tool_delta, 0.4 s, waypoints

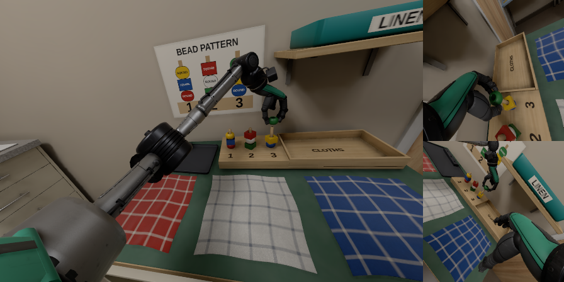R 365 116 150, 4 100 8, -20 -7 98, 96, tips 15 -12 123, 21 106 124, 4 106 125, -13 107 122, -28 104 102. L 198 224 489, 0 100 -1, -95 -1 -30, 30, tips 15 -23 124, 24 -68 125, 6 -67 125, -10 -42 56, -22 -42 51. Base. Head 32 17. Camera 381, -7 50 86, 99 14 0

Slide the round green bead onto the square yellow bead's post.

R500500500 L499500508500500500485t501492498i500504499m500504499r500501501l501500501
